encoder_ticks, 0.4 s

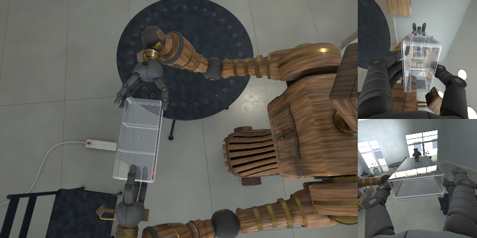R joints 53 15 88 97 -84 56, 646 -111 1243, 18 98 0, 98 -18 -8, 104, tips 0 -64 145, 23 78 145, 0 59 147, -23 78 145. L joints 70 8 50 101 -104 122, 682 93 1235, -18 -98 0, 0 0 100, 50, tips 0 37 145, 23 -30 147, 0 -30 146, -23 -30 146. Torso joints 668. Camera 554 118 1919, -2 -24 -97, -100 8 0
2653,2218,3046,3150,1088,2682,104,0,-64,145,23,78,145,0,59,147,-23,78,145,2848,2141,2617,3202,862,3431,50,0,37,145,23,-30,147,0,-30,146,-23,-30,146,668

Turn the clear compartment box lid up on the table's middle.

2651,2218,3047,3156,1088,2401,89,0,-55,147,23,79,145,0,44,148,-23,79,145,2850,2140,2611,3203,864,3150,35,0,15,139,23,-18,143,0,-18,144,-23,-18,143,668
